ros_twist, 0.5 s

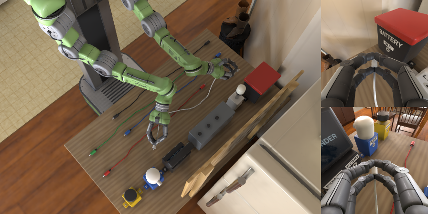R 659 -190 90, 46 -69 -56, -84 -55 -1, 0, tips 18 -5 145, 18 4 145, -18 9 146, -18 -9 146. L 653 340 99, 41 76 -50, 84 -53 -12, 0, tips 18 4 145, 18 -5 145, -18 -9 146, -18 9 147. Base. Camera 982 -426 1469, -29 25 -92, 68 74 -2

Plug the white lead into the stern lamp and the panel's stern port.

right_twist: {linear: {x: 0.009, y: 0.137, z: 0.007}, angular: {x: -0.01, y: 0.00, z: 0.69}}
right_gripper: {position: 0.000}
right_thumb: {thumb_x: 0.000, thumb_y: 0.000, thumb_z: 0.000}
right_index: {index_x: 0.000, index_y: 0.000, index_z: 0.000}
right_middle: {middle_x: 0.000, middle_y: 0.000, middle_z: 0.000}
right_ring: {ring_x: 0.000, ring_y: 0.000, ring_z: 0.000}
left_twist: {linear: {x: 0.008, y: -0.053, z: 0.007}, angular: {x: 0.11, y: 0.12, z: -0.68}}
left_gripper: {position: 0.000}
left_thumb: {thumb_x: 0.000, thumb_y: 0.000, thumb_z: 0.000}
left_index: {index_x: 0.000, index_y: 0.000, index_z: 0.000}
left_middle: {middle_x: 0.000, middle_y: 0.000, middle_z: 0.000}
left_ring: {ring_x: 0.000, ring_y: 0.000, ring_z: 0.000}
cmd_vel: {linear: {x: 0.000, y: 0.000}, angular: {z: 0.000}}
